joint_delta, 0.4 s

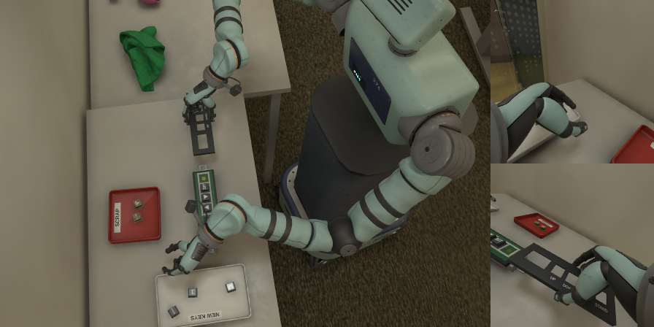R joints 55 61 -46 128 68 -93 123, 492 -146 81, 9 37 -92, 97 -25 0, 33, tips 12 9 104, 13 71 105, 5 38 53. L joints 48 16 -15 86 14 -86 129, 694 170 70, 66 -38 -65, -50 -87 0, 18, tips 13 -17 104, 13 -60 105, 5 -37 62. Torso joints 219. Camera 627 492 1239, -15 -38 -91, -92 39 0

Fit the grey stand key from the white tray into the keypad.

R500500500500500500500485t502527495i502473496m500500501 L512424571452351308704501t500500500i500500500m500500500
